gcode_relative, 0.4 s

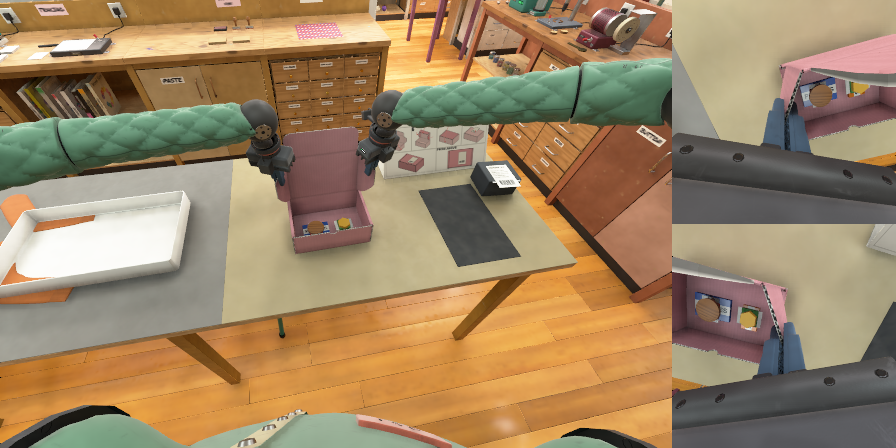R 809 -70 197, 13 14 -98, 65 -76 -2, 2. L 751 188 199, 16 -6 -99, -23 -97 2, 2. Base. Head 2 50. Camera 143 4 753, 63 2 -77, 4 -100 0

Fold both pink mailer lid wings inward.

T1 G91 G1 X-21.8 Y17.7 Z-5.6 A3.7 B-4.8 C-27.3 S0.0
T2 G91 G1 X-11.6 Y-24.5 Z-5.5 A-0.3 B-6.7 C26.6 S0.0
